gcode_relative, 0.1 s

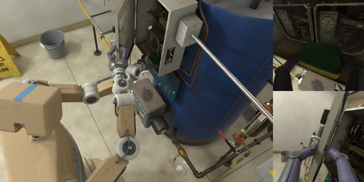R 480 295 683, 36 93 7, 90 -37 25, 0, tips 0 -6 145, 0 10 146. L 736 317 438, 84 37 -40, 40 -92 0, 82, tips 0 54 145, 0 -45 147. Camera 155 -467 1512, 29 48 -83, 88 -47 3

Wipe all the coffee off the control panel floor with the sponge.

T1 G91 G1 X0.0 Y0.1 Z0.0
T2 G91 G1 X-0.5 Y5.3 Z0.0 A0.0 B0.0 C0.0 S67.8
